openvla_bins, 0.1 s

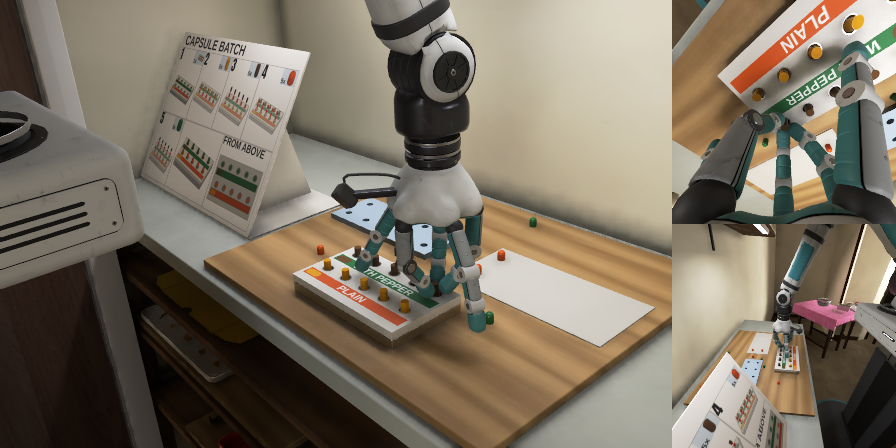R 116 67 789, 8 91 42, 79 -31 53, 8, tips 0 -12 147, 95 -31 143, 7 10 147, -8 9 147, -89 -29 145. Base. Camera 451, -8 -91 -41

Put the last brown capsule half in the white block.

127 124 126 128 128 128 24 128 125 127 129 127 127 130 130 127 126 130 127 126 127 127 128 128 128
